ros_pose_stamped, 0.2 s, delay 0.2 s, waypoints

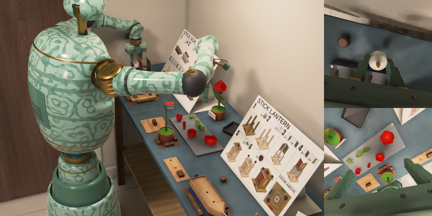R 460 -312 234, 0 0 -100, -58 -82 0, 110. L 582 421 54, 2 1 -100, 97 -24 1, 37. Base. Camera -624 -1559 1143, 49 70 -51, 82 -57 0
right_pose: {position: {x: 0.4603, y: -0.3118, z: 0.2342}, orientation: {x: 0.953, y: -0.303, z: 0.000, w: 0.001}}
right_gripper: {position: 0.1100}
left_pose: {position: {x: 0.5818, y: 0.4210, z: 0.0541}, orientation: {x: 0.787, y: 0.617, z: 0.009, w: 0.001}}
left_gripper: {position: 0.0366}
base: {forward: 0.0000, left: 0.0000, turn_left: 0.000}

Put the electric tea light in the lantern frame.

right_pose: {position: {x: 0.4600, y: -0.3120, z: 0.2343}, orientation: {x: 0.954, y: -0.298, z: 0.000, w: -0.001}}
left_pose: {position: {x: 0.5750, y: 0.4098, z: 0.1468}, orientation: {x: 0.786, y: 0.618, z: 0.007, w: 0.001}}
left_gripper: {position: 0.0266}
base: {forward: 0.0001, left: 0.0000, turn_left: 0.000}
